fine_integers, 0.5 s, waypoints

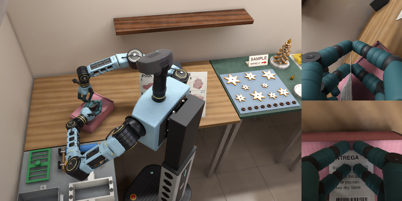R 564 25 111, 10 0 -100, 7 -100 0, 3, tips 19 -10 131, 19 9 131, -19 9 131, -19 -9 131. L 461 25 135, 7 -100 0, -64 -4 -76, 0, tips 18 7 130, 19 -6 131, -19 -8 131, -19 5 131. Base. Camera -394 762 1351, 37 -57 -73, -82 -57 3
56443,2539,11133,31354,1043,1567,278,1894,-975,13081,1857,923,13102,-1857,936,13111,-1857,-895,13089,46094,2455,13529,7356,-18175,18563,0,1849,725,13028,1857,-579,13067,-1857,-777,13051,-1857,544,13081,0,0,0

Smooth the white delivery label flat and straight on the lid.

56493,2601,8813,31365,1059,1577,269,1846,-1005,13082,1857,971,13076,-1857,990,13136,-1857,-921,13099,46373,2516,13505,7294,-18200,18639,0,1849,585,12974,1857,-196,12913,-1857,-347,12932,-1857,207,12939,3,1,-1
